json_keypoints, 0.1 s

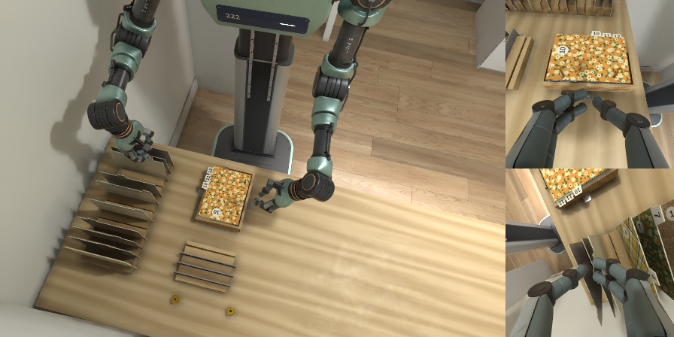R 370 -299 185, -12 18 -98, 89 -41 -19, 8, tips 0 -13 145, 12 12 146, -12 12 146. L 423 71 86, -6 -61 -79, -100 9 0, 7, tips 0 12 145, 12 -12 147, -12 -11 147. Base. Camera 872 54 1245, -43 -2 -90, -15 99 5
{"right": {"points": [384.6, -320.9, 302.5, 357.3, -293.4, 188.1, 382.4, -305.0, 182.7], "thumb": [0.0, -13.4, 145.0], "index": [11.5, 12.1, 146.3], "middle": [-11.5, 11.7, 146.4]}, "left": {"points": [429.7, 144.9, 181.1, 409.5, 72.7, 86.4, 436.1, 70.2, 86.4], "thumb": [0.0, 12.4, 145.5], "index": [11.5, -11.7, 146.9], "middle": [-11.5, -11.2, 146.6]}, "base": [0.0, 0.0, 0.000]}

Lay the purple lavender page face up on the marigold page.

{"right": {"points": [379.2, -328.6, 300.3, 354.8, -315.8, 182.7, 382.1, -322.3, 179.7], "thumb": [0.0, -12.9, 144.8], "index": [11.5, 12.2, 146.2], "middle": [-11.5, 11.3, 146.4]}, "left": {"points": [429.4, 144.9, 181.2, 409.3, 72.8, 86.5, 435.9, 70.3, 86.5], "thumb": [0.0, 12.4, 145.4], "index": [11.5, -11.6, 147.0], "middle": [-11.5, -11.0, 146.2]}, "base": [-0.1, 0.0, 0.000]}
